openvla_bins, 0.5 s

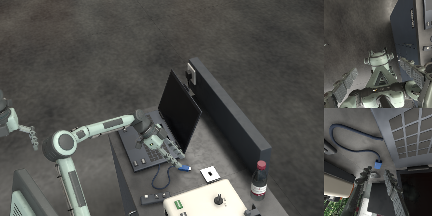R 63 200 1560, 67 67 33, 28 -63 72, 38. L -466 144 1273, 7 77 64, 96 -23 18, 116. Camera 1204, -7 -77 -64

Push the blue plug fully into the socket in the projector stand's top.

129 129 130 127 128 127 84 128 128 128 128 128 128 255
